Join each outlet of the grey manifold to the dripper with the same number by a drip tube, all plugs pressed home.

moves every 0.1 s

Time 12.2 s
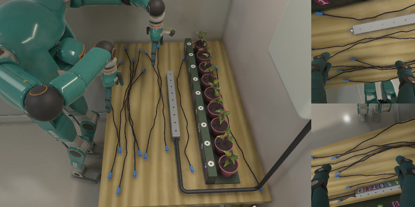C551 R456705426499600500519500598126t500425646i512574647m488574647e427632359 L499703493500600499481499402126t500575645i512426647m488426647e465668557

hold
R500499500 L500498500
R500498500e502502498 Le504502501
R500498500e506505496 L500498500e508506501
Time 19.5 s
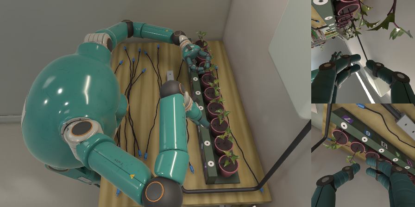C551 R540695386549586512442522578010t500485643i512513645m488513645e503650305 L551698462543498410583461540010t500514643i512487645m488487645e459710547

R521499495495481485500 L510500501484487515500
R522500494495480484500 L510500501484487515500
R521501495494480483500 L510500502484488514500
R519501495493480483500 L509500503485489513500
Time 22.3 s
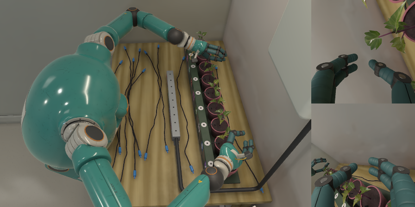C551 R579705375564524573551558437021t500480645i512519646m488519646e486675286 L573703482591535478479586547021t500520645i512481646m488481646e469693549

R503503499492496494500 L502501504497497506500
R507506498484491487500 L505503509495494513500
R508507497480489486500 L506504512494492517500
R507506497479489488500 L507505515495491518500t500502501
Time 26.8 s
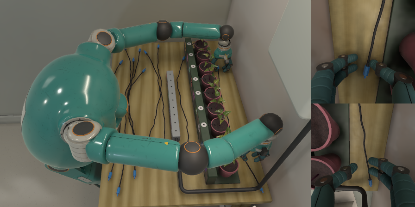C551 R591733371500600500599500516022t500480645i512519646m488519646e525667338 L585746509509600501400509496023t500521645i512481646m488481646e506692519

L507503499500500493500
L506503500500500494500
L505502500500500496500
L502497500500500500500t500499501
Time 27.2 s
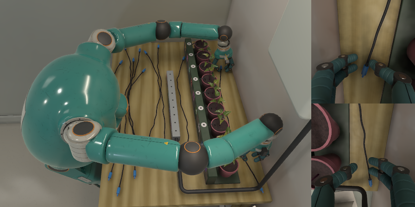C551 R591733371500600500599500516022t500480645i512519646m488519646e525667338 L588746508516599501401516496021t500520645i512481646m488481646e505693521

L500491500500500502500t500499501
L499485498500500503500
L499482496500500503500t500501499
L499480489500500504500t500501499
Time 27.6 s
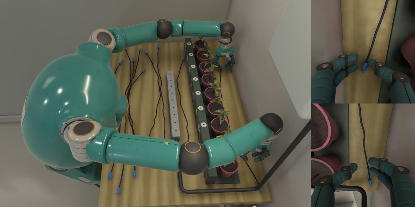C551 R591733371500600500599500516022t500480645i512519646m488519646e525666338 L588740508512599501401512496021t500519646i512481646m488481646e507690519

L499479481500500504500
L499483474500500505500
L498490470500500505500
L498497472499500505500
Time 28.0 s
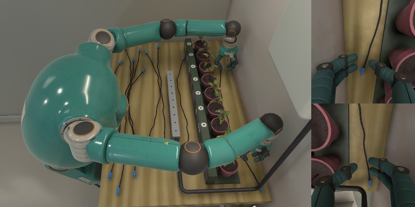C551 R591733371500600500599500516022t500480645i512519646m488519646e525666338 L587733497505600501400505496022t500520645i512481646m488481646e511686513

R500500500 L498501477499500504500
L497504483500500503500
L497506488500500502500
L499504494
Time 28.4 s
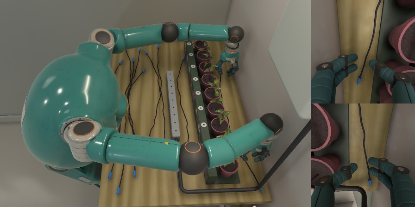C551 R591733371500600500599500516022t500480645i512519646m488519646e525666338 L585734489500600500400500496022t500520645i512481646m488481646e513687509

hold
L500500500
hold
R500501500 L500502500
R501506502 L499509500500501500500
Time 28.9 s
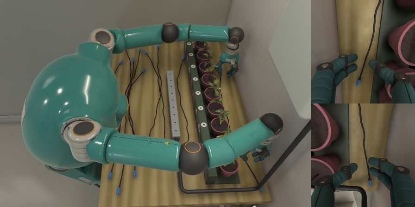C551 R591733371500600500599500516022t500480645i512519646m488519646e525666338 L585735489500600500400500496022t500520645i512481646m488481646e514687508

R501513504 L497517499500503500500
R501518505 L498521499500505500500
R502520504 L499521499500505500500
R501519502 L499518500
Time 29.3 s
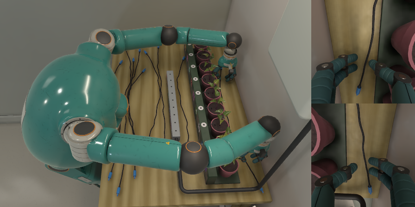C551 R592739373500600500599500516022t500480645i512519646m488519646e525671340 L585742488500600500400500501022t500520645i512481646m488481646e513692509

R501516501 L501513500
R500513501 L503508501
R500512500 L506506501
R500511500 L506506501t500500501
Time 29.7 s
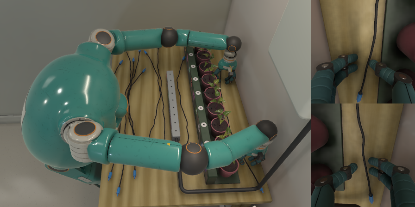C551 R592747373500600500599500516022t500480645i512519646m488519646e526674341 L586747488500600500400500503022t500521645i512482646m488482646e513693507

R501510500 L505508500t500498500i500501500m500501500
R501506500 Lt500493498i500504499m500504499
R501505500500500501500 Lt500488496i500507498m500507498
Lt500487496i500507498m500507498
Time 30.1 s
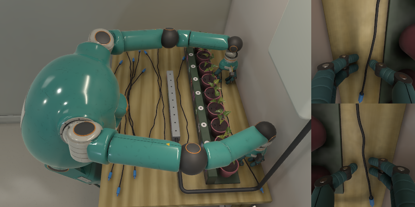C551 R592748373500600500599500516022t500480645i512519646m488519646e526675342 L586747488500600500400500503020t500520645i512483646m488483646e514692505

Rt500500501 Lt500492498
Lt500499500i500502500m500502500
Ri500501501m500501501 Lt500509504i500492503m500492503
Rm500501501 Li500490504m500490504
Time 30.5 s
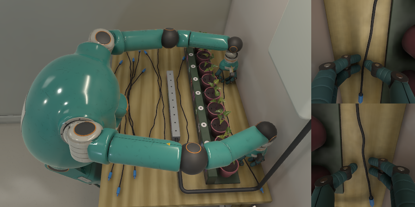C551 R592748373500600500599500516021t500480645i512518646m488518646e526675342 L587747488501600500400501503006t500511642i512488644m488488644e514693505

Rt500505500i500496500m500496500 L499506501t500502503i500498503m500498503
R501507500i500495500m500495500 L500508501i500501502m500501502
R501508500t500505500i500495500 Lt500499502i500502501m500502501
R502509500t500505500i500495500m500495500 Lt500498501i500504501m500504501
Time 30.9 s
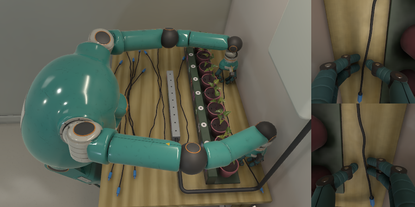C551 R591748373499600500599501516016t500482646i512515647m488515647e526675342 L587747488501600500400501503010t500513645i512486646m488486646e514693505

Rt500505500i500495500m500495500 L500510501t500497501
Rt500506500i500495500m500495500 Lt500496500i500505500m500505500
Ri500495500m500495500 Lt500495500i500506500m500505500
R503509500t500506500i500495500m500495500 Lt500495500i500506500m500505500
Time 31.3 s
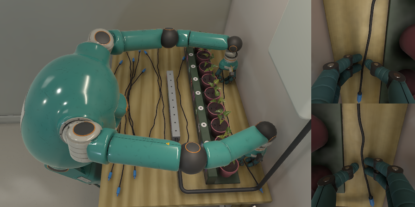C551 R591748373499600500599501516009t500483646i512509647m488509647e526675342 L586747488501600500400501503003t500511645i512491647m488491647e514693505

Rt500507499i500495500m500495500 Li500505500m500505500
Rt500507499i500495500m500495500 Lt500495500i500505500m500505500
R503508500t500507499i500494500m500495500 L502509501t500495500i500506500m500506500
R503503500i500495500m500495500 L502505501t500494500m500506500
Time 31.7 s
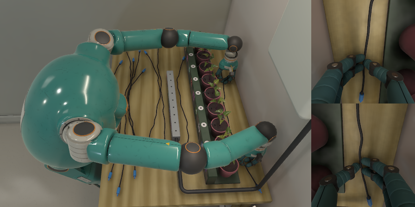C551 R591748373499600500599501516002t500485646i512504647m488505647e526675342 L586746488500600500400500503000t500509646i512495647m488494647e514692505

R503498502t500506500 L502500503t500493499m500506499
R502491508t500506500 L501494509t500492499
R500481513t500507499 L499484514t500489495i500509496m500509496
R499468514t500508499 L499469514t500479488i500518491m500518491
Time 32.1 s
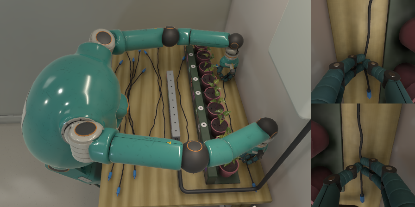C551 R592744376499600500599501516000t500490647i512503648m488503648e526673343 L587743492500600500400500503000t500507647i512496648m488496648e514691507

R499466511t500506498i500496498m500495498 L499465510t500471480i500525485m500525485e500479506
R499480506t500516492i500487494m500487494 L500479505m500522487
Rt500524485i500480489m500480489 Lt500476484
R500502500t500528481i500477486m500477486 L500502500i500519488
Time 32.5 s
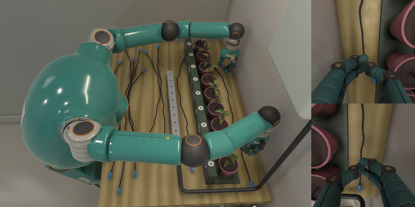C551 R592734379500600500599500516000t500495646i512500647m488500647e526668344 L587733494500600500400500503000t500501643i512502645m488501646e514685509

Rt500526483i500479487m500479487 Lt500504502i500494501m500495501
Rt500498501i500505500m500505500
Ri500506501m500506501
Lt500499500i500500499m500500499
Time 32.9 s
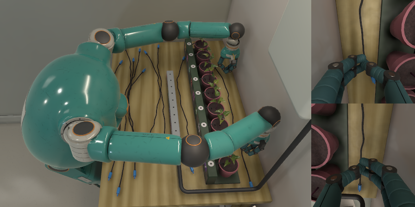C551 R592734379500600500599500516000t500497644i512501646m488501646e526668345 L587733494500600500400500503000t500502644i512498646m488497646e514685509

Rt500507496i500495497m500495497 Lt500497498i500503498m500503498
Rt500508496i500494497m500494497 Lt500499499i500502499m500502499
Rt500505497i500496498m500496498 Lt500501500i500501500m500501500
Rt500502499i500498499m500498499 Lt500503500i500499500m500499500
